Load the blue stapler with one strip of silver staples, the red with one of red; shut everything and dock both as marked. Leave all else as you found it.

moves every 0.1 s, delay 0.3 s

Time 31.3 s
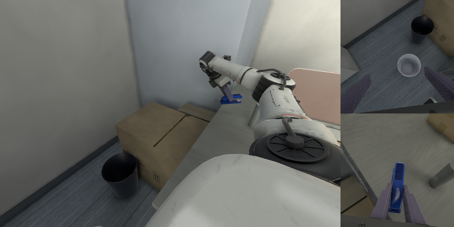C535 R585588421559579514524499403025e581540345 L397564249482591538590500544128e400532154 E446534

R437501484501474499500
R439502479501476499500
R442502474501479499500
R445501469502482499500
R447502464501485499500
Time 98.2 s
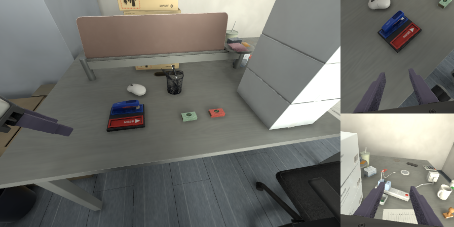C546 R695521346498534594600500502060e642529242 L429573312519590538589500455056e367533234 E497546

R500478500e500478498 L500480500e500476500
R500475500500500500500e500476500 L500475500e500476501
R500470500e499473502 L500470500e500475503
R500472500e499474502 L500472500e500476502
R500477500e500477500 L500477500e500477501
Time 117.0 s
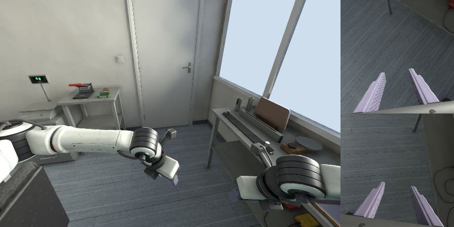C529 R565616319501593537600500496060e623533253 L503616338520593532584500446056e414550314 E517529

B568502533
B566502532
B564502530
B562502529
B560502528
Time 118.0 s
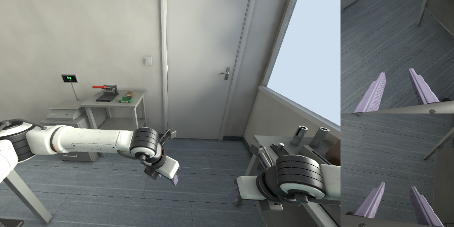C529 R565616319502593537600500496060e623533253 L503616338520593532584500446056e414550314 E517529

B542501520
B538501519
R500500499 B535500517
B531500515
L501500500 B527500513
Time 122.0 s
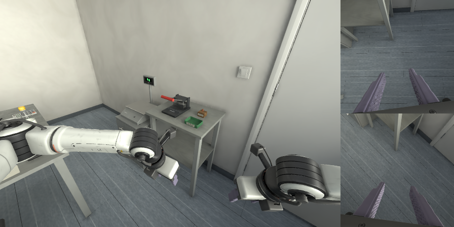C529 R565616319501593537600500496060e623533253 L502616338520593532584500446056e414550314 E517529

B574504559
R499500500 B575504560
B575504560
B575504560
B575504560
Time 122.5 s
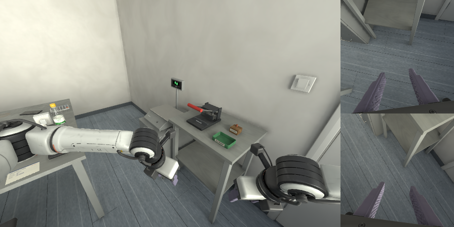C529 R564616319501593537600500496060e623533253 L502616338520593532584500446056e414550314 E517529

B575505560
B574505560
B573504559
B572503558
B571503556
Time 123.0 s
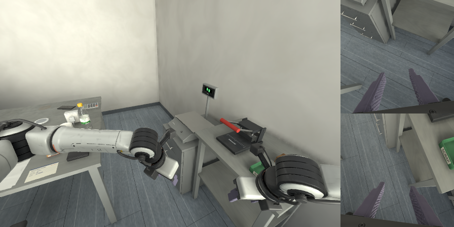C529 R564616319501593537600500496060e623533260 L502616338520593532584500446056e413550316 E517529

B569504555
B567504554
B565503552
B563503550
B560503549
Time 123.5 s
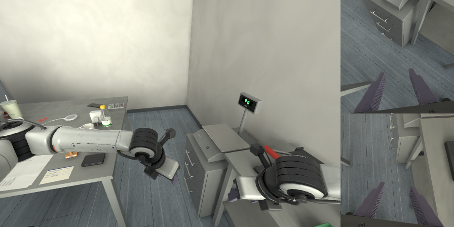C529 R564616319501593537600500496060e623533253 L502616338520593532584500446056e414550314 E517529

B558502547
B555502544
B552502541
B548502539
B545501537
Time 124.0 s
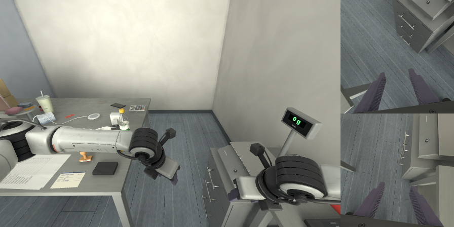C529 R564616319502593537600500496060e623533253 L502616338520593532584500446056e414550314 E517529

B542501534
R501500499 B538501530
B534501527
B531501524
L501500499 B527500521
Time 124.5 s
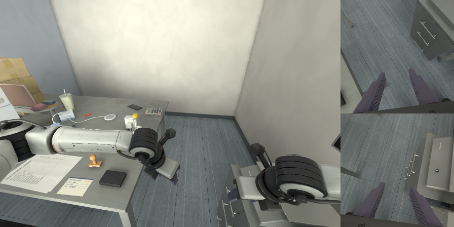C529 R564616319502593537600500496060e623533257 L502616338520593532584500446056e413550315 E517529

L501500500 B523500518
B518500515
B514500512
B510500508
B506500504
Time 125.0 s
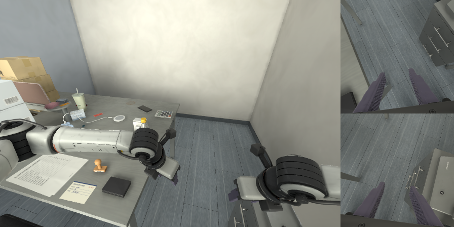C529 R565616319501593537600500496060e623533253 L503616338520593532584500446056e414550314 E517529

hold
hold
hold
B505500500
B515500501
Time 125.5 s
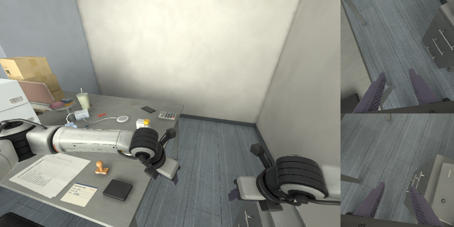C529 R565616319501593537600500496060e623533253 L503616338520593532584500446056e414550314 E517529

B526500501
B537500500
B547500500
B555500501
B560500501
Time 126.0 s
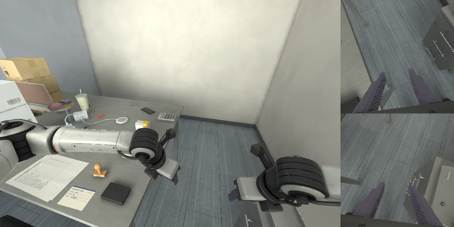C528 R565616319502593538600500496060e624533255 L503616338520593532584500446056e415550316 E517528

B564500501
B565500501
B564500501
B562500501
B557500501
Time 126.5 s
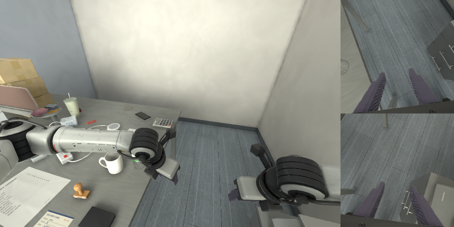C529 R565616319502593538600500496060e623533253 L503616338520593532584500446056e414550314 E517529

B550500501
B541500501
B531500500
B519500500
B508500500
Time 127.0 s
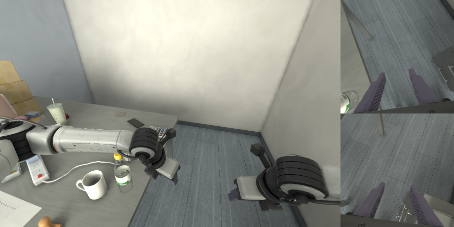C529 R565616319501593537600500496060e623533252 L503616338520593531584500446056e414550314 E517529

hold
hold
hold
hold
hold
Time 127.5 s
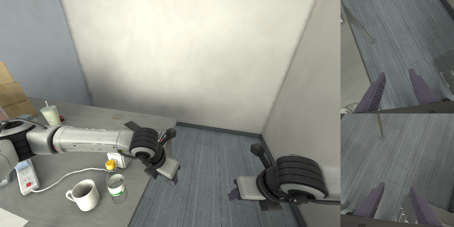C529 R565616319501593537600500496060e623533253 L503616338520593532584500446056e414550314 E517529

hold
B502500501
B504500501
B506500501
B508500502
B509500502
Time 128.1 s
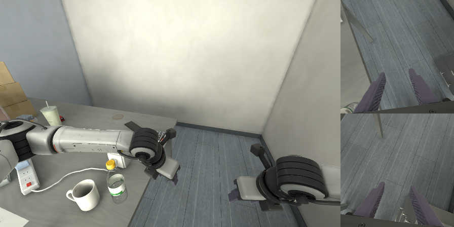C529 R565616319501593538600500496060e623533253 L503616338520593532584500446056e414550314 E517529

B509500502
B509500502
B510500503
B510500503
B510500502
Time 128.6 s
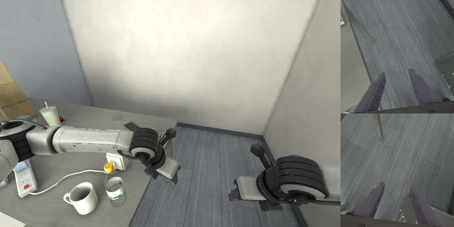C529 R565616319501593537600500496060e623533253 L503616338520593532584500446056e414550314 E517529

B509500502
B508500502
B506500502
B505500501
hold
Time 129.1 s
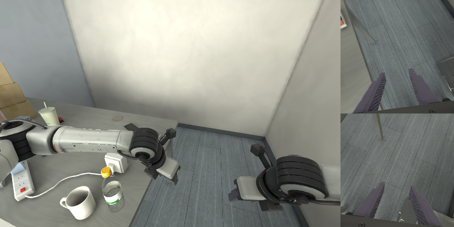C529 R565616319501593537600500496060e623533253 L503616338520593532584500446056e414550314 E517529

B501500500
hold
hold
hold
hold
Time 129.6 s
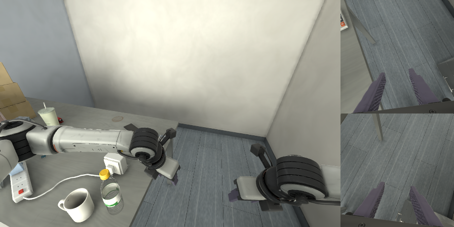C529 R565616319501593537600500496060e623533253 L503616338520593532584500446056e414550314 E517529

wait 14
B499500503
B497500514
B493500532
L498500500 B490500545
R498499500 B489499548
B491499539
B495500521
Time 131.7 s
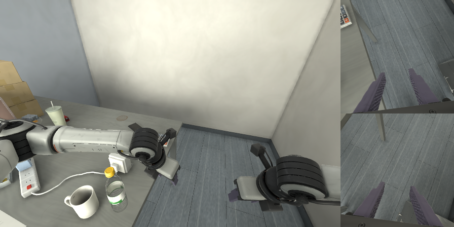C529 R564616319501593537600500496060e623533253 L503616338520593532584500446056e414550314 E517529

L502500500
R501501500
hold
hold
R500500500
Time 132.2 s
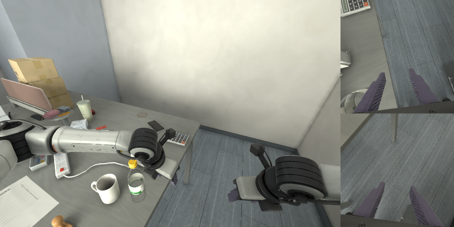C529 R564616319502593537600500496060e623533253 L503616338520593532584500446056e414550314 E517529

hold
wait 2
B501500500
B504500499
B506500498
B506500498
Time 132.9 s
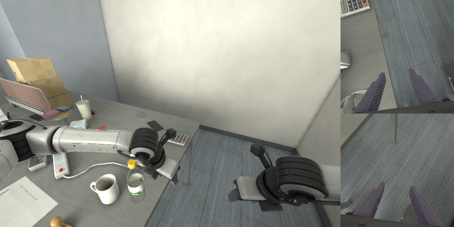C529 R565616319501593538600500496060e623533253 L503616338520593532584500446056e414550314 E517529

B504500499
hold
hold
hold
hold
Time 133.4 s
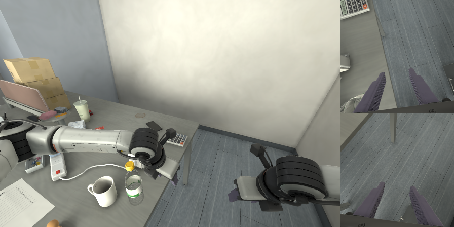C529 R565616319501593537600500496060e623533253 L503616338520593532584500446056e414550314 E517529

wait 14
B495500497
B482500489
B466501479
R500498497 B454501472
L500498498 B448501468
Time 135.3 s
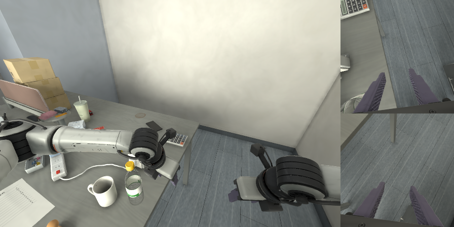C529 R565616319501593537600500496060e623533252 L503616338520593532584500446056e414550314 E517529

B450501469
B459501475
L500501501 B474501484
B490501493
L500502502
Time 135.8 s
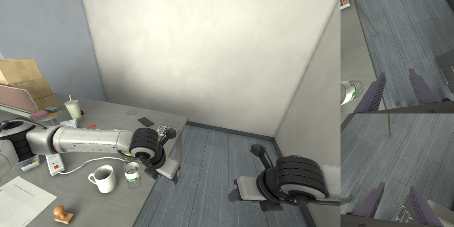C529 R565616319501593538600500496060e623533253 L503616338520593532584500446056e414550314 E517529

hold
hold
hold
hold
hold
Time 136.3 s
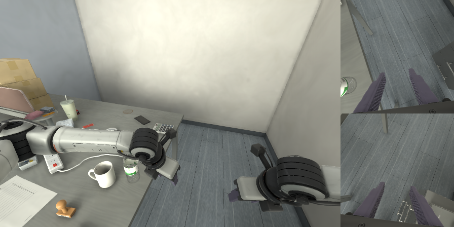C529 R565616319501593537600500496060e623533252 L503616338520593532584500446056e414550314 E517529

B504500500
B514500500
B521500500
B518500500
hold
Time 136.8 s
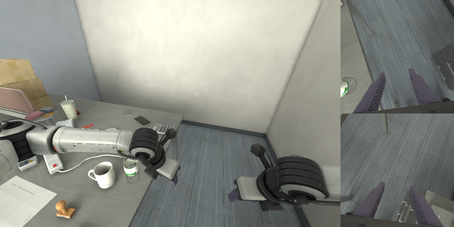C528 R565616319502593538600500496060e623533253 L503615338520593532584500446056e414550314 E517529

B501500500
B500500500
B502500500
B504500500
B505500500
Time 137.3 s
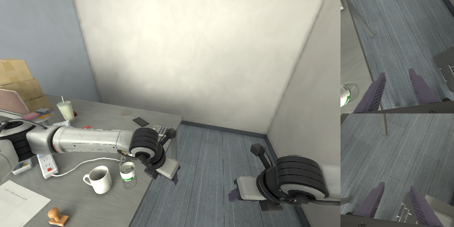C529 R565616319501593538600500496060e623533253 L503616338520593532584500446056e414550315 E517529

B506500500
B507500500
B508500500
B508500500
B509500500
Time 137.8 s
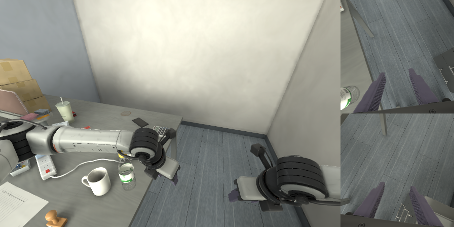C529 R565616319501593538600500496060e623533252 L503616338520593532584500446056e414550314 E517529

B509500500
B510500500
B510500500
B510500500
B511500500
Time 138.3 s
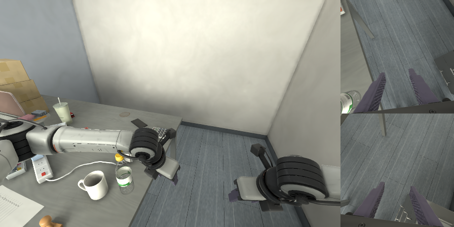C529 R565616319501593537600500496060e623533253 L503616338520593532584500446056e414550314 E517529

B511500500
B511500500
B510500500
B510500499
B510500499
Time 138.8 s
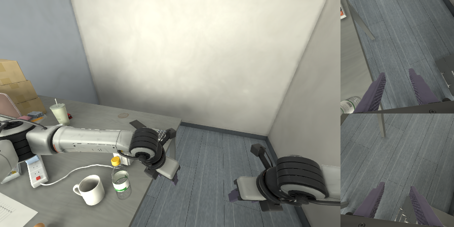C529 R565616319501593537600500496060e623533253 L503616338520593532584500446056e414550314 E517529

B510500500
B509500501
B508500500
B507500500
B507500500
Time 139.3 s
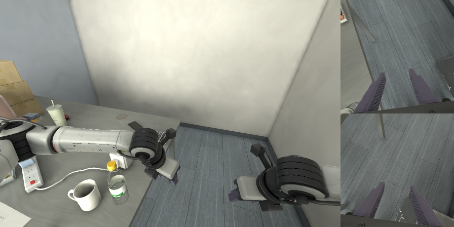C529 R565616319501593537600500496060e623533253 L503616338520593532584500446056e414550314 E517529

B506500500
B505500500
B504500500
B503500500
hold
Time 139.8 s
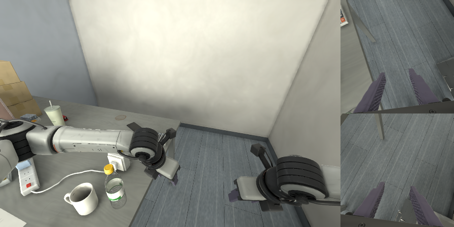C529 R565616319501593537600500496060e623533252 L503616338520593532584500446056e414550314 E517529

B501500500
hold
hold
hold
B501500500
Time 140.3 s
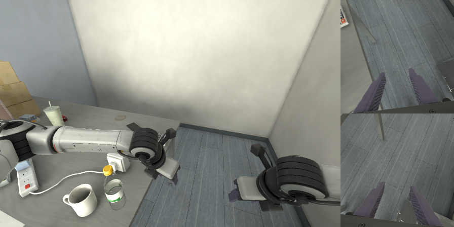C529 R565616319501593537600500496060e623533253 L503616338520593532584500446056e414550314 E517529

B502500500
B502500500
B502500500
B503500500
B503500500
B503500500
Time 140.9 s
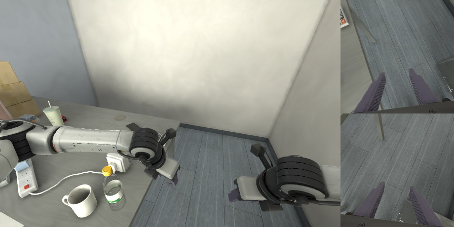C529 R565616319501593537600500496060e623533253 L503616338520593532584500446056e414550314 E517529

B503500500
B504500500
B504500500
B504500500
B505500500
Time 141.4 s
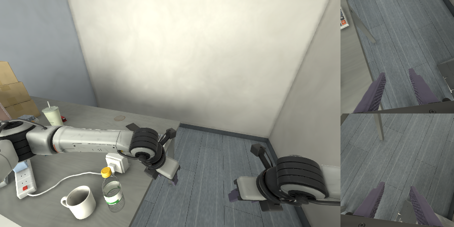C529 R565616319501593537600500496060e623533253 L503616338520593532584500446056e414550314 E517529

B505500500
B505500500
B505500500
B506499500
B507499501
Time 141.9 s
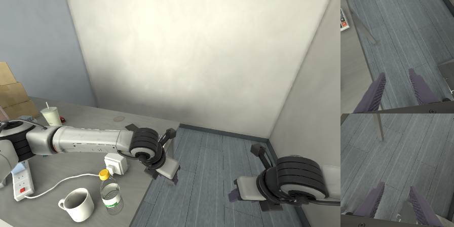C529 R565616319501593537600500496060e623533253 L503616338520593532584500446056e414550314 E517529

B494500501
B486499502
hold
hold
hold
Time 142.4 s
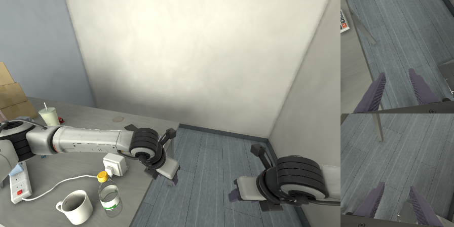C529 R565616319501593537600500496060e623533252 L503616338520593532584500446056e414550313 E517529

hold
hold
hold
hold
hold
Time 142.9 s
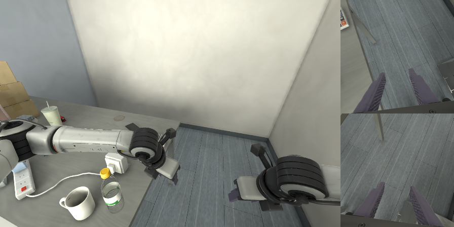C529 R565616319501593537600500496060e623533253 L503616338520593532584500446056e414550314 E517529

hold
hold
hold
hold
hold
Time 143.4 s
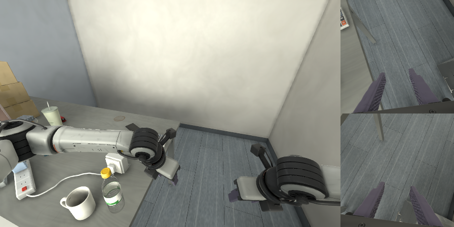C529 R565616319501593538600500496060e623533253 L503616338520593532584500446056e414550314 E517529

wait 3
B498500500
B495500500
B494500500
B496500500
R501499498499498500500 B502500500
R503497494496494501500
R506494488492488502500
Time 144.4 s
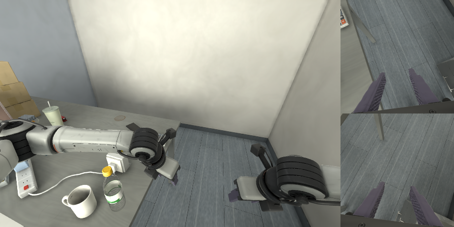C529 R565616319501593538600500496060e623533253 L503616338520593532584500446056e414550315 E517529

R510489478488481504500
R512485471485475506500
R513484469485472509500
R513484469486470511500
R513483468487470513500
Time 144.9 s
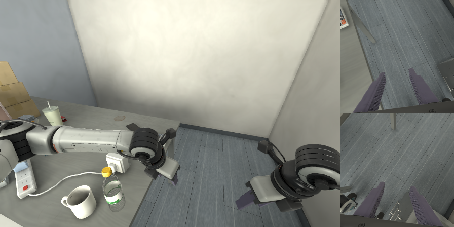C529 R568612312491597523598505518060e627531247 L503616338520593532584500446056e414550314 E517529

R512483468488471515500
R512485469490472516500
R511487473492477515500
R508491481495484511500
R504495489497490506500
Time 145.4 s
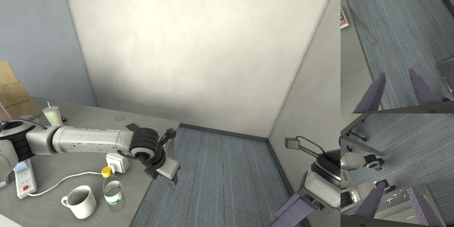C529 R575603295464593488571535561060e632534236 L503616338520593532584500446056e414550314 E517529

hold
R500500499500499501500
R500500500
hold
B497500500
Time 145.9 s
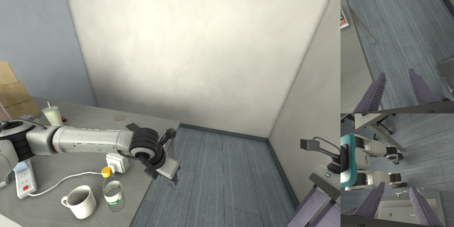C529 R578600287456586473550548572060e633536235 L503616338520593532584500446056e414550314 E517529

B487500500
B476500500
B472500500
B481500500
hold
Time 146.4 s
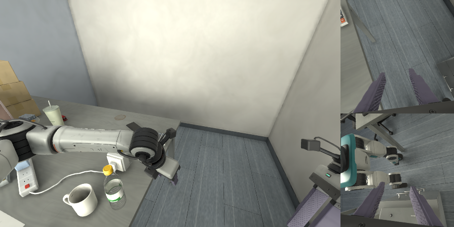C529 R578600287455585473550549571060e633536234 L503616338520593531584500446056e414550313 E517529

hold
hold
hold
hold
hold
